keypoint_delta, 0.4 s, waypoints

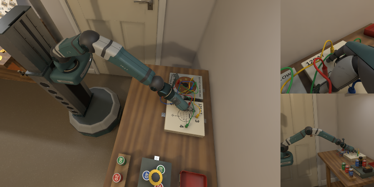R 230 706 352, 63 72 28, 37 4 -93, 51, tips 15 2 126, 16 91 128, 7 44 70. Base. Camera 1556, -5 85 52, 100 5 0

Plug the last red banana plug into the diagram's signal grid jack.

R493491493491498526510502469t500481495i498526491m500500505
